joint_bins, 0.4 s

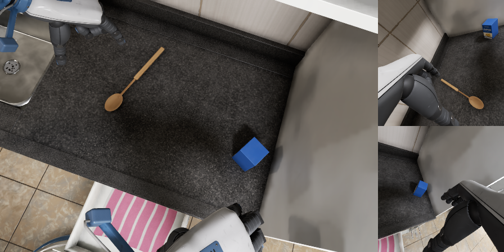R joints 92 17 -80 108 -122 99 -95, 684 91 301, 0 0 -100, 100 0 0, 136, tips 21 -15 175, 30 148 177, 6 149 178, -18 150 173, -40 147 146. L joints 12 65 14 112 65 -87 13, 635 590 246, 0 0 -100, -100 2 0, 92, tips 22 12 176, 22 -140 178, 9 -62 106, -14 -57 94, -30 -55 85. Torso joints 489. Camera 643 148 854, 19 25 -95, 90 -44 7

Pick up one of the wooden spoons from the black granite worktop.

128 128 128 128 128 128 128 255 128 128 128 128 128 128 128 128 128 128 128 128 128 128 128 136 122 113 104 146 145 74 128 127 117 128 127 139 128 128 128 128 128 128 128 128 128 128 128
